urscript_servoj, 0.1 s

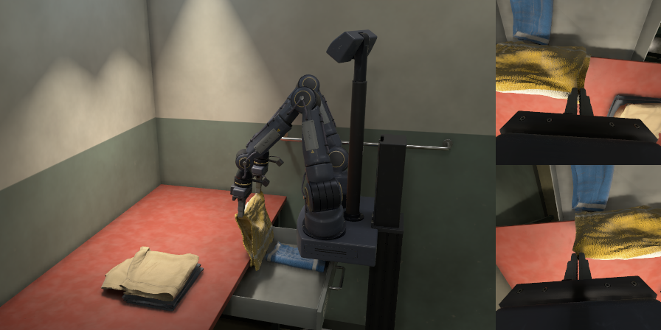R joints -3 26 19 120 -42 46 51, 387 -126 993, 8 0 -100, 0 100 0, 3. L joints -68 45 -68 120 32 41 -17, 386 132 993, 8 0 -100, 0 100 0, 4. Torso joints 583. Base. Camera -140 1778 1768, 27 -91 -32, -96 -28 -2
servoj([-0.0446, 0.4551, 0.3246, 2.0912, -0.7322, 0.8034, 0.8904]) # right
rq_move(249) # right
servoj([-1.1893, 0.7925, -1.1794, 2.1004, 0.5633, 0.7178, -0.2894]) # left
rq_move(246) # left
set_torso([0.583])
set_base([0.000, 0.000, 0.0000])

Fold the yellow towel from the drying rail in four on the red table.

servoj([-0.0364, 0.5338, 0.3018, 2.0000, -0.7535, 0.8043, 0.8605]) # right
rq_move(254) # right
servoj([-1.0778, 0.8423, -1.1101, 2.0057, 0.5851, 0.7208, -0.3038]) # left
rq_move(247) # left
